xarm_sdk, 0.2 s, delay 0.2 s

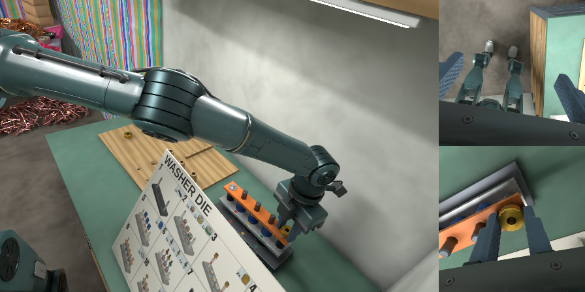R -158 -762 117, 0 0 -100, -99 -14 0, 28. L 457 -15 438, 0 0 -100, 0 -100 0, 110. Base. Camera -429 -430 637, 72 -33 -62, -33 -94 12
right.set_servo_cartesian([-157.5, -761.6, 117.1, 179.9, 0.0, -82.2])
right.set_gripper_position(218)
left.set_servo_cartesian([456.9, -15.0, 438.3, 180.0, 0.0, 0.1])
left.set_gripper_position(850)
base.move(0.0, 0.0, 0.0)

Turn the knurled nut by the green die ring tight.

right.set_servo_cartesian([-156.8, -762.2, 117.1, 180.1, 0.0, -82.2])
right.set_gripper_position(334)
left.set_servo_cartesian([457.0, -15.0, 438.1, 180.0, 0.0, 0.1])
base.move(-0.2, -0.1, 0.0)
